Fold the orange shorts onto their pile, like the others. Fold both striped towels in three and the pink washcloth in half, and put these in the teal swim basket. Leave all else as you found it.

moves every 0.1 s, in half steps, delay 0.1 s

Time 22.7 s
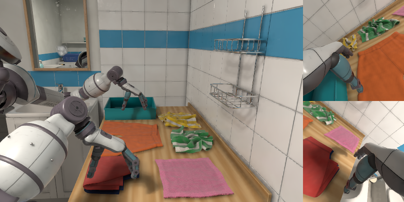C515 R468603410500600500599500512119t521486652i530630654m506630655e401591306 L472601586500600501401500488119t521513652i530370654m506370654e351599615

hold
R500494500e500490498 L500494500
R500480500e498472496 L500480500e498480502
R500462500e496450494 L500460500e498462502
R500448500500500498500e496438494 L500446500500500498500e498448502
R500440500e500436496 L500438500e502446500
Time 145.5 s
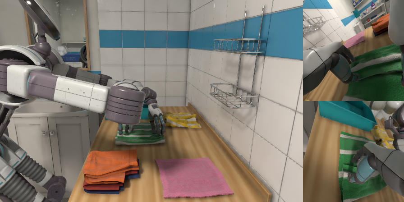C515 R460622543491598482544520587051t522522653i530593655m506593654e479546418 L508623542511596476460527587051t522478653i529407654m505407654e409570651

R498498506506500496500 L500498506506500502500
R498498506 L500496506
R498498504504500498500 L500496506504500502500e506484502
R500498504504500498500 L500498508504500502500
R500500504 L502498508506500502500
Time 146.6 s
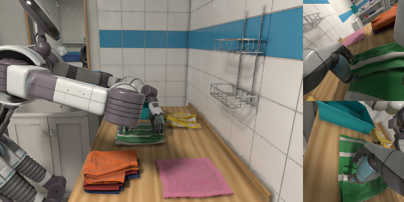C515 R460622545493599487545515588051t522522653i530593655m506593654e479548417 L508622545509598481459520589051t522478653i529407654m505407654e411566652

R497480514504494498500 L501480514504504502500
R497480518504494498500 L501478518504504502500
R495480522504494498500 L501478522504504502500
R495480526504492498500 L501480528506504502500
R495484532504490498500 L501482532506504502500
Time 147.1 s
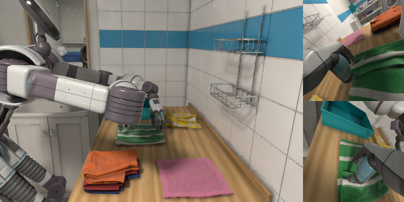C515 R459617550496599490540510591051t522522653i530593655m506593654e480547419 L508618549507599484461517591051t522478653i529407654m505407654e411563653

R494490538506488498500e509494528 L500488538506504502500
R490496548506486498500 L500496548506506504500
R489498560506486498500 L501500560508506504500e491484512
R485500571506484498500 L501502572508506504500e485482515
R485502577506484498500 L503500578508506502500e483484515
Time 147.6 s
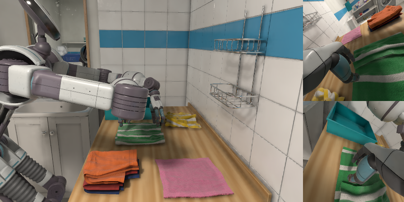C515 R457615562498600494530506595051t522522653i530593655m506593654e482546428 L508616562504599490465511593051t522478653i529407654m505407654e409560655

R484502579506482498500 L502500580508506502500e483488513
R487504573506482498500 L501502574510506502500e487488511
R489502560508484498500 L499504562510506504500e494490508
R490504544508486500500 L500504546508506504500e498492504
R493506530506490500500 L500508534506504502500
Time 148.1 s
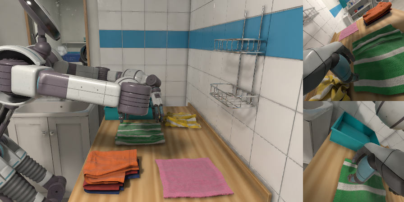C515 R454616580500600499516501599051t522522653i530593655m506593654e485548444 L508617580501600497470503595051t522478653i529407654m505407654e405557659

R497512520502494500500 L501512524
R497520516500496500500 L499520520
R497524514 L499522518502502500500
R498526510500498500500 L499526512
R500524506500498500500 L500526508
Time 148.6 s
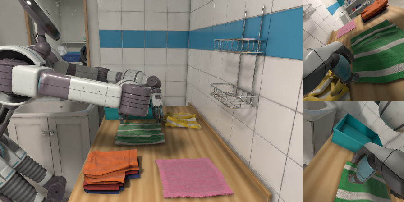C515 R453620585500600500511500599051t522522653i530593655m506593654e485550449 L508621586500600499472501596051t522478653i529407654m505407654e404557659

R500520504 L500522504
R500516502502498500500 L502516502502500500500
R498510500 L500510500
hold
hold
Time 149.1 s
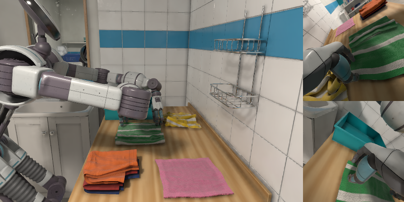C515 R453624585500600501509499600051t522522653i530593655m506593654e484553450 L508625587500600500472500596051t522478653i529407654m505407654e404559658

R500500500
hold
R500506500 L502506500
R500516498 L502516496
R500522498 L500524494
R502522498 L500524494
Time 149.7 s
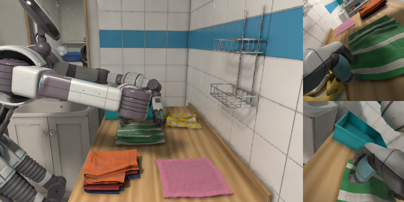C515 R453626585500600501509499600051t522522653i530593655m506593654e484554449 L509627586500600500472500596051t522478653i529407654m505407654e404560658

R502518498 L500518498
R500514498 L500514498
hold
R502510500 L502510500m501499501
Li501500500
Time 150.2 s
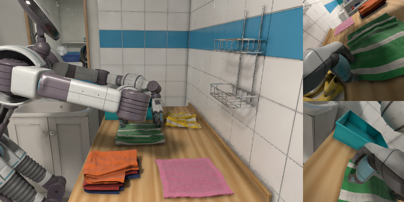C515 R453627585500600501509499600050t521523653i530594655m506593654e484556449 L508629586501600500472500596050t521478653i529407654m505408654e404562657

hold
Lt500499501i501499501
R502508498 Lt500498501m500498501
hold
Ri499499500 Li500499500m500498501
Lt499499500
L500510500
Ri500499500m501500501
Lm500498501
Lt499499499i499499500
L500510498
hold
Rm500501500
Rt500502500i500498500m499498500 Lt500498500i500502500m500501501
Rt500505500i500495500m499494500 L500508500498502502500t500495500i500505500m500505500
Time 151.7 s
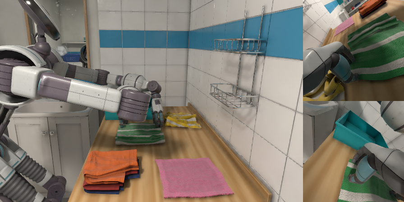C515 R453627585500600501509499600050t521523653i529593655m506593655e484556449 L509629586501600500472500596050t521477653i529407655m506407655e404562658

R502510500 L500510500i500505500m500505500
Rt500505500i500495500m500494500 L500510502498500502500i500506500m500505500
R502508500t500505500i500494500m500494500 Lt500496500i501506500m500505500
Rm500494500 Li501506500m500505500
Rt500505500i500494500m500494500 L502510500t501496500i500506500m500505500
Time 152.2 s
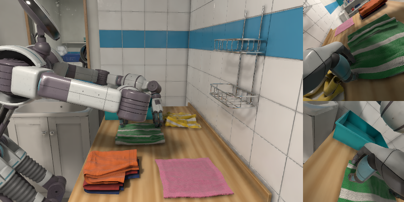C515 R453627585500600501509499600038t521527653i529586655m505585655e484556449 L508629586500600499472501596039t521473653i530415655m506414654e404562658

Rt500505500i500494500m500494500 Lt501495500i500506500m500505500
R502510500t500506500i501494500m500494500 Li500506500m500505500
Rt500506500i501494500m500494500 Lt501495500i500507500m500505500
Rt500507500i500494500m500494500 Lt500494500i500507499m500505500
R500508500t500507500i500494500m500494500 Lt500494500i500507499m500505500
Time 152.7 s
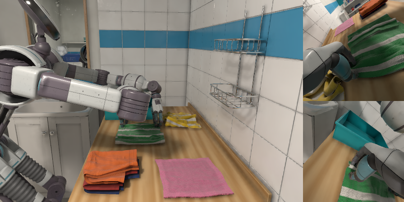C515 R453627585500600501509499600025t521532654i530578655m505576655e484556449 L508629586500600499472501596027t521470653i530423655m506422654e404562657

Rt500507499i500494499m500493499 Lt500494500i500507500m500505500
Rt501508499i500493499m501493499 Lt500498500i500505500m500504500
Rt501507500m501493500 Li500506500m500504501
Ri500496501m500494500 Li500507499m500504500
R500510500t500502499i500496500m500494499 Li500507499m500505500
